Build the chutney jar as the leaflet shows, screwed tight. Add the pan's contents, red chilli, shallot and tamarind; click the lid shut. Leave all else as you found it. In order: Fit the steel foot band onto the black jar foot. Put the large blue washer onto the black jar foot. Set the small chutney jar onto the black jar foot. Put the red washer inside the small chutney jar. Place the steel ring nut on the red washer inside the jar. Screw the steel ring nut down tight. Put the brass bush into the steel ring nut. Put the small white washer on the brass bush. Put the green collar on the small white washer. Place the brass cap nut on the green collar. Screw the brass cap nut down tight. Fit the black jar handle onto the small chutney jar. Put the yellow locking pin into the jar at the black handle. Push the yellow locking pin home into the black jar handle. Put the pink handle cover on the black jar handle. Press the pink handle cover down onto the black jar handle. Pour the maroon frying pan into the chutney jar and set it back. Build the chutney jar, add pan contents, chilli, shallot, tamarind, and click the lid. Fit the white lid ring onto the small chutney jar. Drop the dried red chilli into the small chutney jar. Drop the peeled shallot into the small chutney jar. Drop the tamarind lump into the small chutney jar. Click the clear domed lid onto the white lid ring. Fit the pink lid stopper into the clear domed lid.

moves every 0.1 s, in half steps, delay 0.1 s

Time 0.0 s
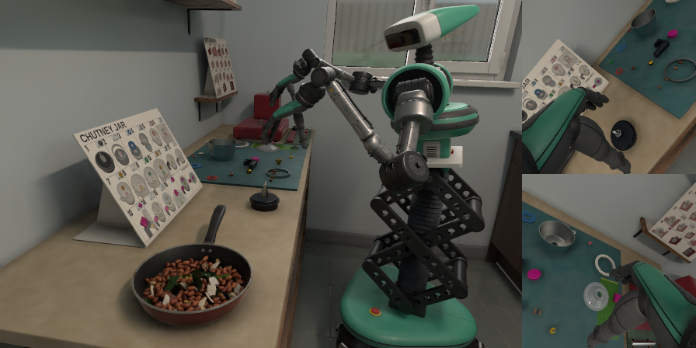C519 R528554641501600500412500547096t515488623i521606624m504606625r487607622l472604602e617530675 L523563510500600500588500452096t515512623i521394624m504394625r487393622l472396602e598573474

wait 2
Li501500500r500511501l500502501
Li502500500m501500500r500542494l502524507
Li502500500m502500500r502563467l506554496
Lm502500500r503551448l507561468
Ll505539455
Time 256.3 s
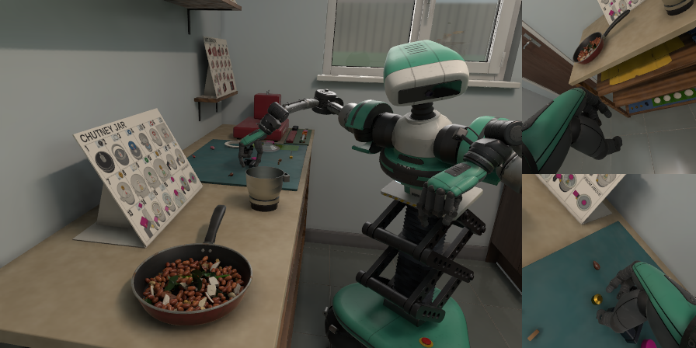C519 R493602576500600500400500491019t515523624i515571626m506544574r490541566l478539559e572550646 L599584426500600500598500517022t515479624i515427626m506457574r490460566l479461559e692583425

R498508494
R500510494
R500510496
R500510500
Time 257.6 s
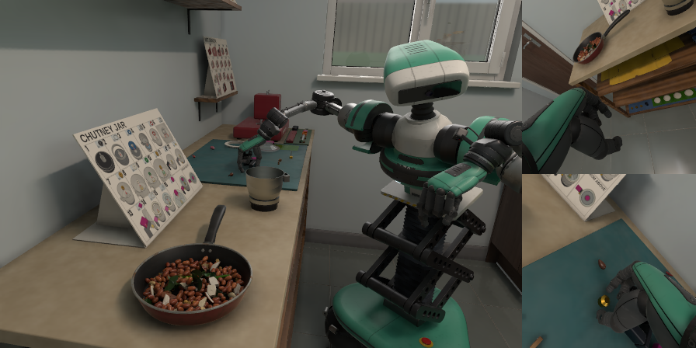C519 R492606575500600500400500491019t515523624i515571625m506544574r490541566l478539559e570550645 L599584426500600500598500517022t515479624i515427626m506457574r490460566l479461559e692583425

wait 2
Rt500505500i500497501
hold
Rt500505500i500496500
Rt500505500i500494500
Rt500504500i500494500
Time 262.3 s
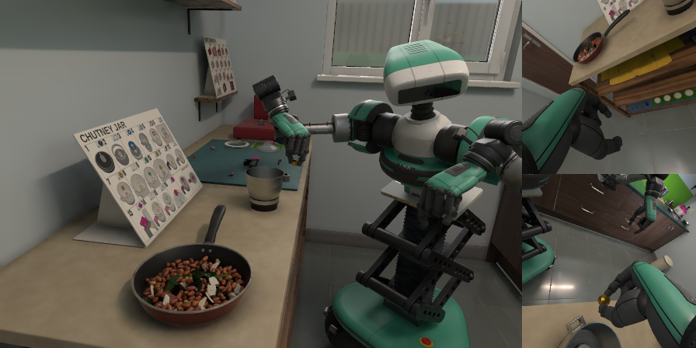C519 R529574494500600500579500439005t515533624i515561626m507545563r490543556l478542551e528567574 L599584426500600500598500517022t515479624i515427626m506457574r490460566l479461559e692583425

R526500446500458500500e514468425
R519500462500470502500e512468453
R510498475500480502500e511478467
R510498479500484500500t501510497i502489496e510482471
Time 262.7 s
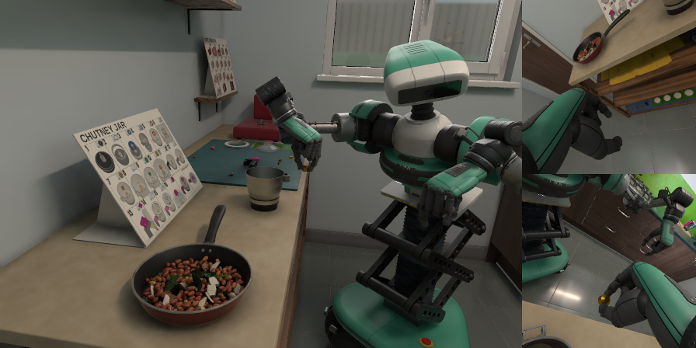C519 R534574482500600500594500466005t515533624i515561626m507545563r490543556l478542551e531562558 L599584426500600500598500517022t515479624i515427626m506457574r490460566l479461559e692583425

R509500481498488500500t501507498i501493498e506482477
Rt501506499i501494499m500499501r500499501l500499501e503494490
Rm500499502r500499502l501499502
R500498502500500500500i501494498m500499503
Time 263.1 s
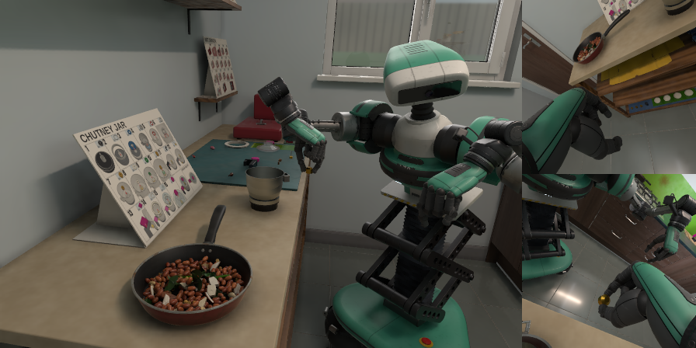C519 R536574478499600500597501474006t515532624i515561626m507545563r490543556l478542551e532559553 L599584426500600500598500517022t515479624i515427626m506457574r490460566l479461559e692583425

Rr500500502
hold
R500494502 L502494500
R502482502e509498489 L502482502e506480502
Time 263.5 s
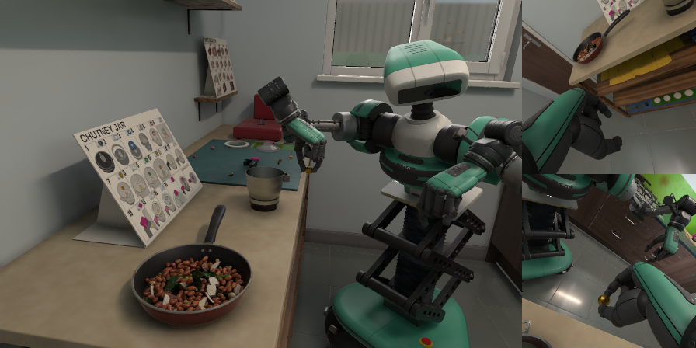C519 R536574478499600500597500474005t515532625i516561626m507544566r490542559l479541553e532559553 L599584426500600500598500517022t515479624i515427626m506457574r490460566l479461559e692583425

R502464502500500502500e521490482 L502466502498500502500e510458505
R506450502t501508498l500500501e527474482 L502450502e513442507
R504444504t501507498e529462484 L504444504e506442505
R502446502e525452490 L502446502e502446506
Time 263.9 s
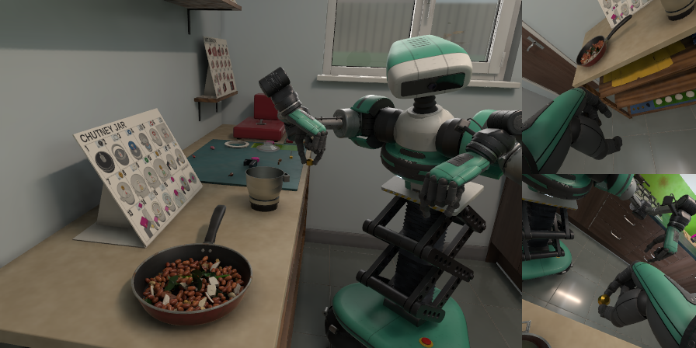C519 R536567479499600500597501475005t515532625i516561626m507544566r490542559l479541553e536556550 L599578426499600500598501517022t515479624i515427626m506457574r490460566l479461559e694576426

R500458500e522450498 L500460500e505454508
R500466498e518450501 L498464500e505456508
R498466500e518450501 L500464500e505458508
R500464500498500500500e518450501 L500464500e503460508
